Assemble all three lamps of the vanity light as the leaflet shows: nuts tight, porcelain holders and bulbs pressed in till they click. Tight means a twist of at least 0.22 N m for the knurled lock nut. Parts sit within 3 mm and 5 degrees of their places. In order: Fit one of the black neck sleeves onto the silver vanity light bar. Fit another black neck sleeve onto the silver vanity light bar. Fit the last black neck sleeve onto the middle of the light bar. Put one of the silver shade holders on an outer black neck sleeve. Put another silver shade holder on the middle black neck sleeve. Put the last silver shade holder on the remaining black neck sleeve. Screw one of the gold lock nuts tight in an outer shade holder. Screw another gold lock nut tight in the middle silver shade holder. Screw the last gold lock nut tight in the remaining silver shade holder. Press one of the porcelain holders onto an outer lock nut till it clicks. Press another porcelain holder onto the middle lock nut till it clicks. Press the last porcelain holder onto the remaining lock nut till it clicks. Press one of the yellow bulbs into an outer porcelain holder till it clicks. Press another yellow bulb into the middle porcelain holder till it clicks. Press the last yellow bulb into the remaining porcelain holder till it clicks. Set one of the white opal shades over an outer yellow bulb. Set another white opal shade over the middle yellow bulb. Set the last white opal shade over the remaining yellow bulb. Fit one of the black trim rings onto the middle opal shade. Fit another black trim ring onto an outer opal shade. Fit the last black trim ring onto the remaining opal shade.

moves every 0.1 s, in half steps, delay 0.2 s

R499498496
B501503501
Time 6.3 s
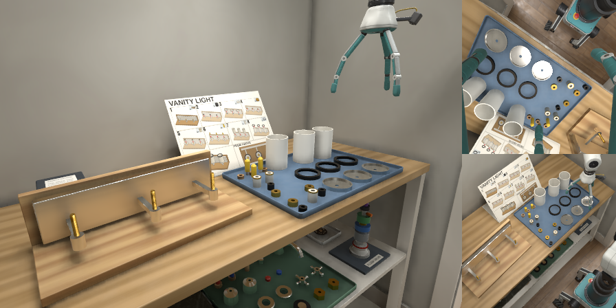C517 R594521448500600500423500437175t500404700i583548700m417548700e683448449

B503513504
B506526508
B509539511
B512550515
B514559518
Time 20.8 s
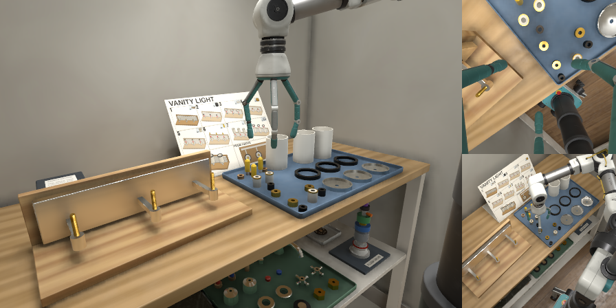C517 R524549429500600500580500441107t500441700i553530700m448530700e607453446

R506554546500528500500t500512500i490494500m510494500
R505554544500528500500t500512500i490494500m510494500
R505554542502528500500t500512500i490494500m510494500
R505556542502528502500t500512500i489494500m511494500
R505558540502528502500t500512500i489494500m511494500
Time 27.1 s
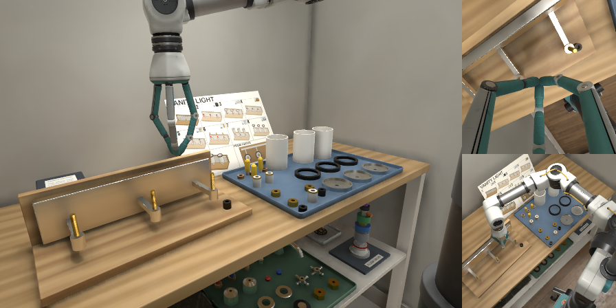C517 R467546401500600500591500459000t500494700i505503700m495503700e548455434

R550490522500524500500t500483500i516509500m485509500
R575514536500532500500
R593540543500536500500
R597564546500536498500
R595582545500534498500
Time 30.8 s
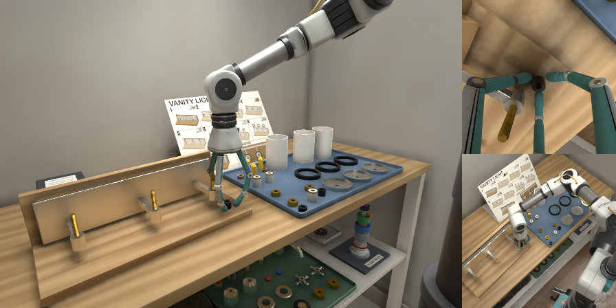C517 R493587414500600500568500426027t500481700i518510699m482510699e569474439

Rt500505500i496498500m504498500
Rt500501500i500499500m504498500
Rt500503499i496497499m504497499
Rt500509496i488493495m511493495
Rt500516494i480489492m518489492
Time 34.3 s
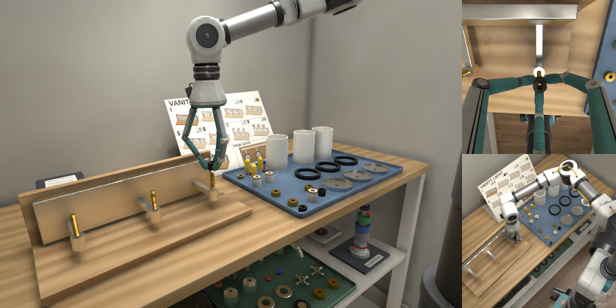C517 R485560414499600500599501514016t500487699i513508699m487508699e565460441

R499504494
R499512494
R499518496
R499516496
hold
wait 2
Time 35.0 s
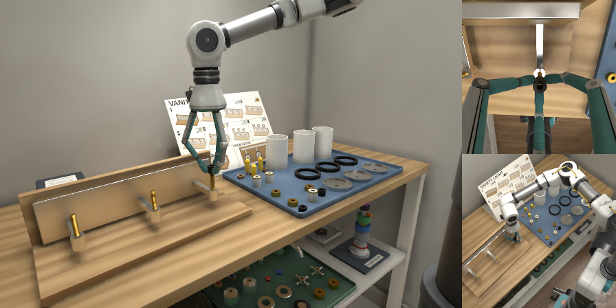C517 R484563414499600500599501514016t500487699i513508699m487508699e565461440

hold
R500512498i480488491m520489491
R500528498502500498500
R500542498
R500548498
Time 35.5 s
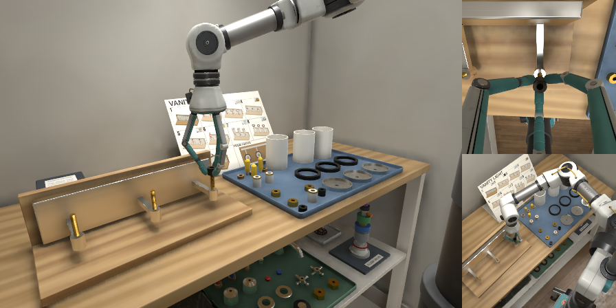C517 R484565414500600500599500514016t500487699i513508699m488508699e564462440

R500544498
R502536498
R502522498
hold
hold
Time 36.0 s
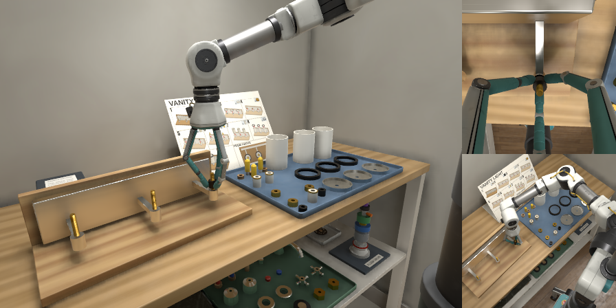C517 R485573414501600500599499514016t500487699i513508699m488508699e563467439

hold
hold
Rt500507498i489494496m510494496
Rt500501500i500500501m500500501
Rt500499500i501500500m499500500
Rt500498500i501501500m499501500
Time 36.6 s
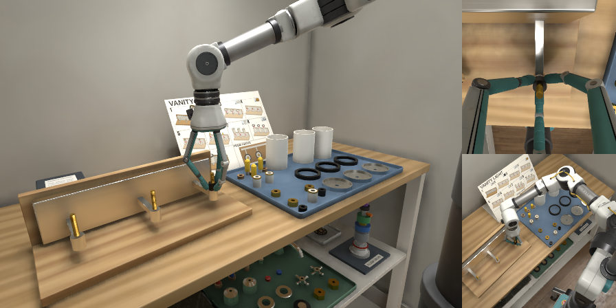C517 R485573414500600500599500514017t500486699i514508699m487508699e563467439

Ri502501499m499501499
R499494496t500498500m498501500
R499478496t500492500i507504500m493504500
R499458496t500491500i505503500m494503500
R502434498
R508418499i501501500
R527418506e540454520
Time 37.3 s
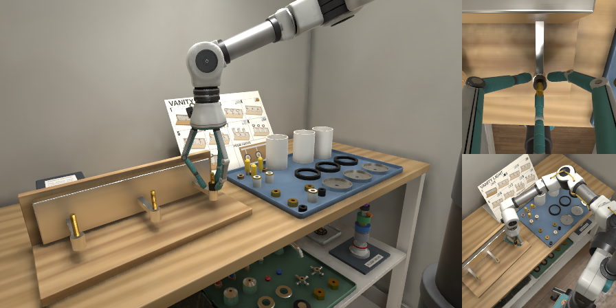C517 R484570414500600500599500514035t500476699i521512699m479512699e563465439

R555430513m499500501e561456524
R587452524e592464529
R617472533e616474529
R634492538
R642504539
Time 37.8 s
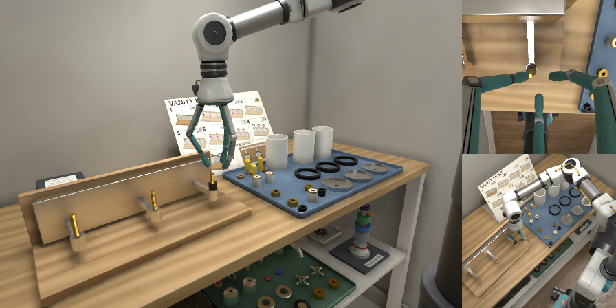C517 R493557416500600500599500514037t500475699i521512699m478513700e576457444

R642514539
R642522539
R640530537
R640534537
R638540537
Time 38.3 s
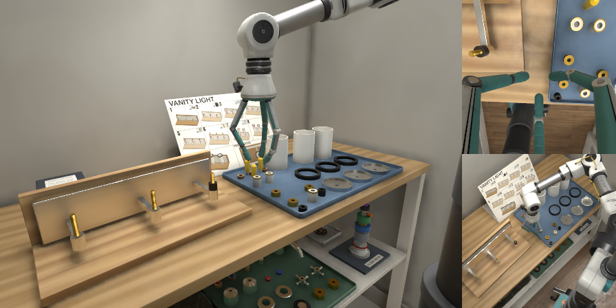C517 R520559425500600500599500514037t500475699i521512699m478513700e603456446

R638544537e631498472
R634550536
R628556535
R613562530
R593564523
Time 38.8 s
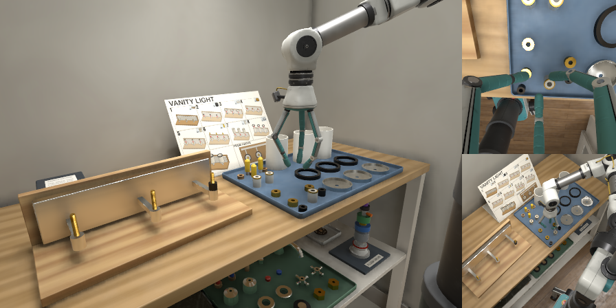C517 R546568432500600500599500514037t500475699i521513699m478513700e627456441

R564560516
R534550506
R515534504
hold
hold
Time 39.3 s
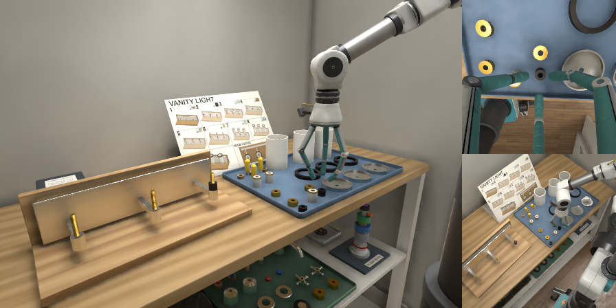C517 R561579437500600500599500514037t500475699i521513699m478513700e635458438

hold
hold
R497516496
R497536494
R497548494
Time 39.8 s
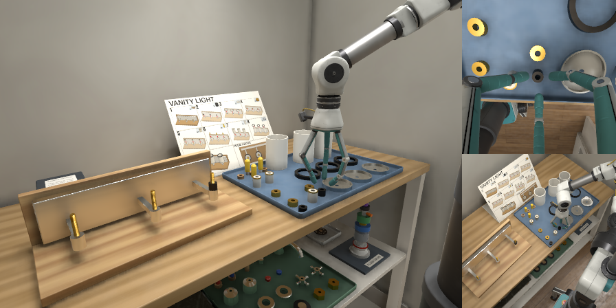C517 R561581437500600500599500514037t500475699i521513699m478513700e635459438

R497548494
R497534496500500502500
hold
hold
hold
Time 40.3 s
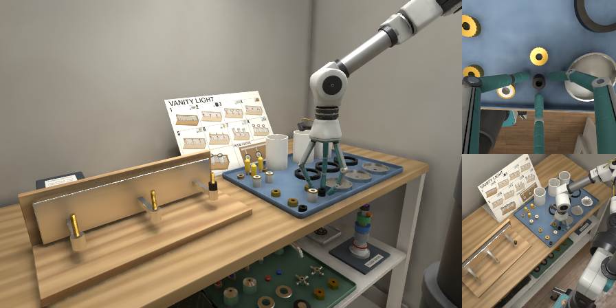C517 R561589436500600500599500514037t500475699i521513699m478513700e631462439

hold
Rt500502501i499499501m503498500
Rt500504501i497498501m505497500
Rt500505500
Rt500506500i495497500m505497500
Rt500506500i495497500m505497500
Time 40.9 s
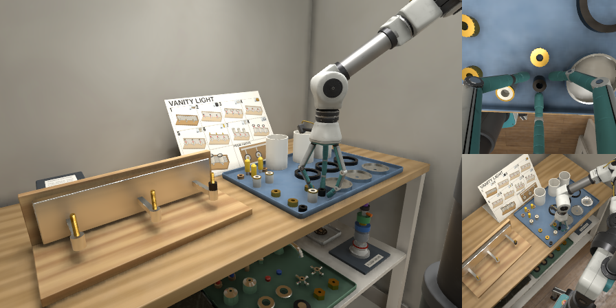C517 R561590437500600500599500514031t500478700i519511700m481511700e631462439

Rt500505500i495497500m505497500
Rt500506500i495497500m505497500
Rt500502499i498499499m502499499
Rt500508497i490494496m510495496
Rt500513494i482490492m517490492
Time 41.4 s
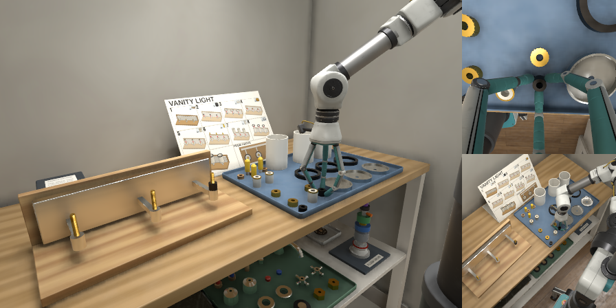C517 R561590436500600500599500514019t500485700i514509701m486508700e631462439

R502494498t500517493i478487490m522487490
R499478496t500516494
R495454495m522489491
R480424487t500514496e514472498
R461400476
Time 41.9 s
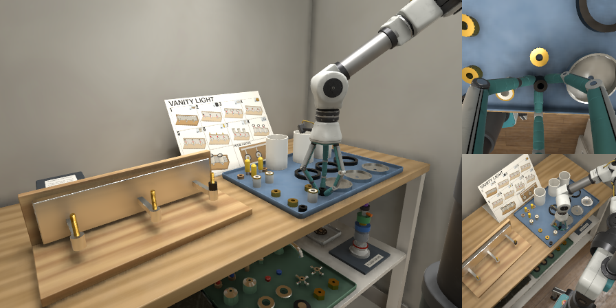C517 R561589437500600500599500514016t500488698i513509699m487506699e632461439

R439390464
R419392453
R402402446500498498500
R388414440i478487490m523490491
R379426435e392490531
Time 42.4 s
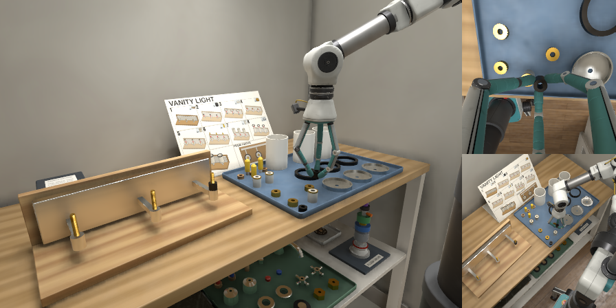C517 R551571432499600500599501514016t500488699i514508699m487507699e628456441

R377438432e381488528
R373444430
R372452428
R368458429
R368464427
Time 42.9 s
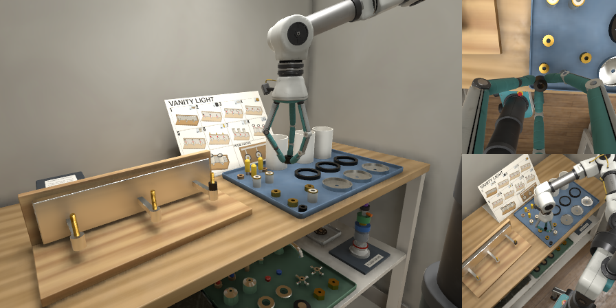C517 R528558420500600500599500515016t500488699i514508699m488507699e604455446

R368468427i477488491m523491491e361496491
R368472425
R366476425
R366478425500500502500
R366482427
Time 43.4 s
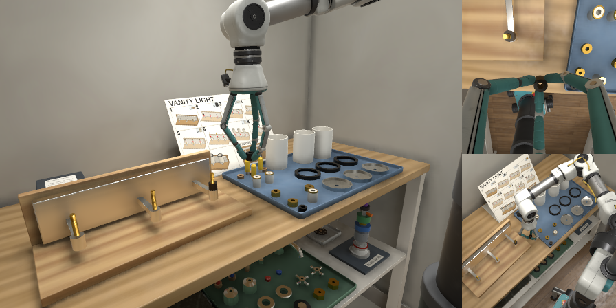C517 R503552407501600500599499515016t500488699i514508700m488508699e575454444

R366484425
R366488425t500513496i476489490
R366490425
R366494425500498502500
R366496425
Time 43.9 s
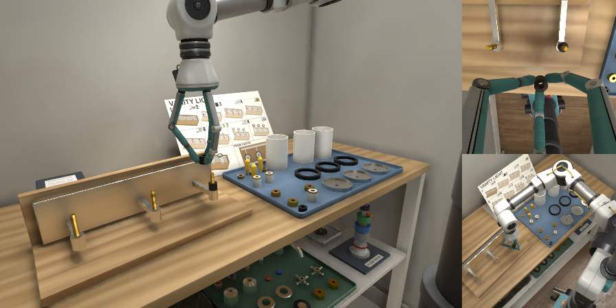C517 R477549393501600500599499515016t500488699i514509700m488508699e549456434

R366500425
R366502425
R366506425
R368512427
R375518430
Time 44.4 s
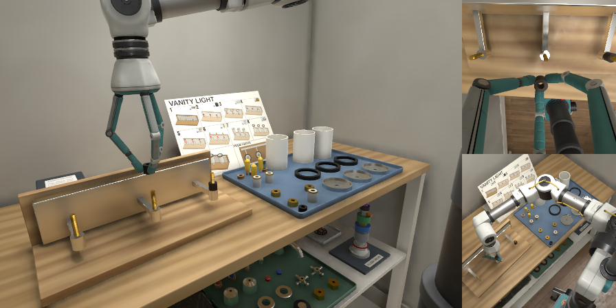C517 R451549380501600500599499516016t500488699i514509700m488508699e526459416

R383522435
R406528447
R430534459t500512496i475489490
R458540477
R480542487
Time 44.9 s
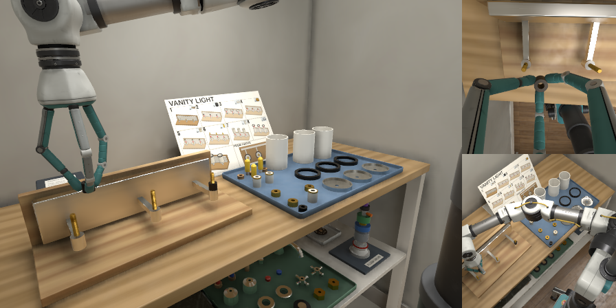C517 R428553367501600499599499516016t500488699i514509700m488508699e510464392

R493530495
R500516498
hold
hold
hold
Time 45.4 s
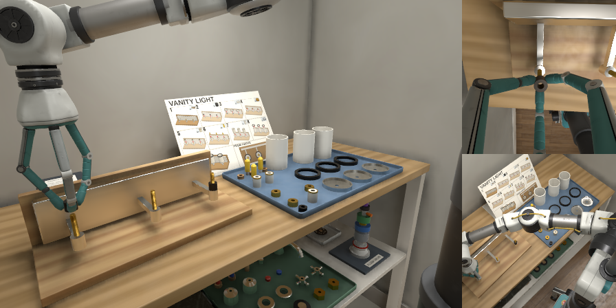C517 R424560366500600500599500516016t500488699i513509700m488509699e509468387

hold
hold
hold
R504498499
hold
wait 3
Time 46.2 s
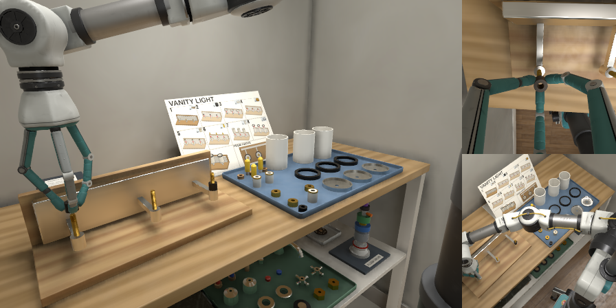C517 R424560366500600500599500516016t500488699i513509700m488509699e509468387

R500500498
R498502498
R495504497i475488489
R497506496
R500510498
R502514500
R502512500
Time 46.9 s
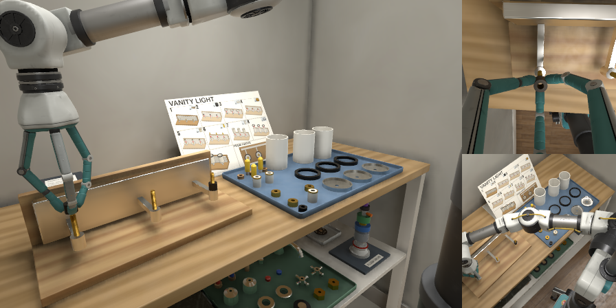C517 R423561366500600500599500516016t500488699i513509699m488509699e509468386

hold
hold
hold
hold
R502514498
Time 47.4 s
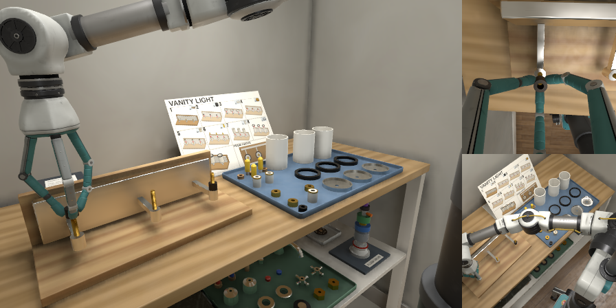C517 R423563366500600500599500516016t500488699i513510699m488509699e509469385

R502528498
R502542498
R502546498
R501542496
R502536498
R502524498
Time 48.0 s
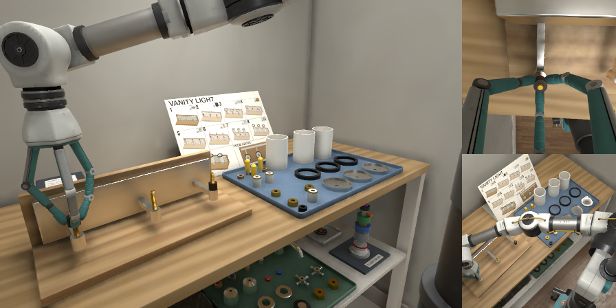C517 R423569366500600500599500516016t500488699i513510699m488509699e508473382

hold
Rt500511496i477487489m523489490
hold
hold
R502498498t500506498i488494496m512495496
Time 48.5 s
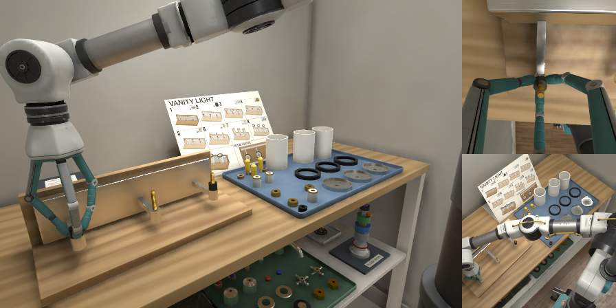C517 R423573366500600500599500516016t500487699i512509699m488508699e508475381

Rt500501500i500501500m500501500
Rt500499500i501501500m499501500
Rt500499500i501501500m499501500
Rt500498500i501501500m499501500
R502494498t500497500i502501500m498501500
R502478498t500493500i506503500m495503500
R502458498i505501500m495502500
R502436500500498500500t500495500i503500500
R508422501500494500500
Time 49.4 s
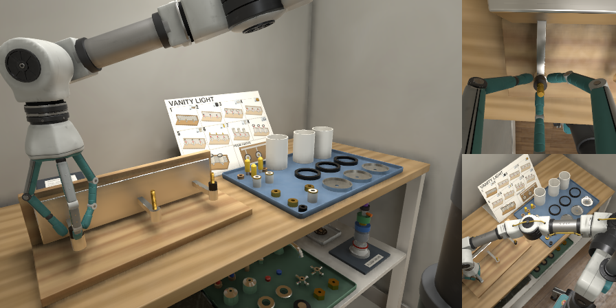C517 R423571366500600500599500516031t500479699i519513699m481512700e508474382

R528424509500486500500
R554432517500476498500
R587448532500470498500
R615460541500466498500
R632474551500468498500e588466635
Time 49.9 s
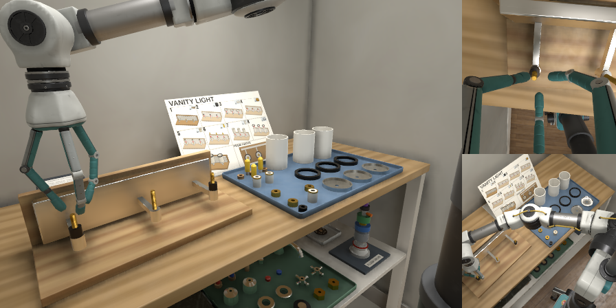C517 R429558368500600500597500526033t500477699i520512699m480512700e513466395

R641486553500468498500
R643494553500470498500
R645502552500472498500
R643506551500472498500
R643508551498474498500
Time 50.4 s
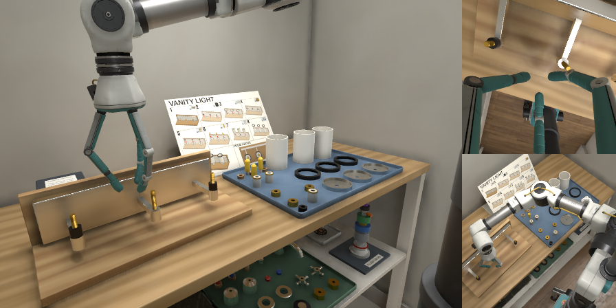C517 R455555378499600501589500545033t500477699i520512699m480512700e531460420

R641510551500474498500
R641514551500474498500
R641516551500474498500
R641518551499474496500
R641522551499474496500
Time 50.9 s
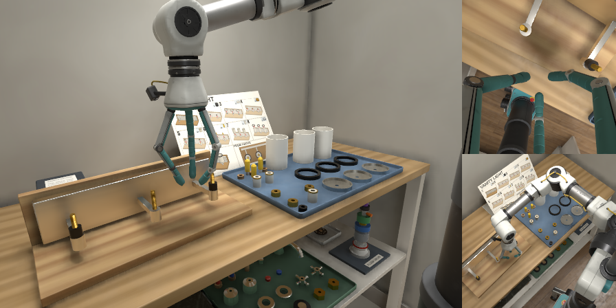C517 R482558389499600500580501560033t500477699i520512699m480512700e553459436

R638524550500474498500
R638528550500474498500e634494536
R638530550500474498500
R636532550500474498500
R634538548500472498500
